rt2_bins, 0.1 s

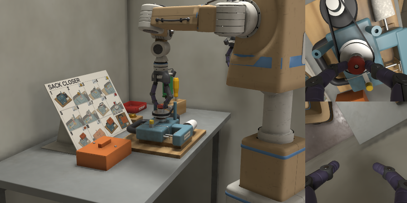R 484 -397 250, 5 -2 -100, 99 -14 5, 58, tips 0 -38 146, 0 37 147. L 439 168 140, 0 -1 -100, -100 -9 0, 24, tips 0 21 145, 0 -19 145. Base. Camera -679 1217 512, 72 -65 -23, -67 -74 0

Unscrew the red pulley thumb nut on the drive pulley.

0 128 128 128 128 128 128 137 128 128 128 128 128 128 128 128 128 129 129 129 198 128 129 128 128 127 128 128 128 128
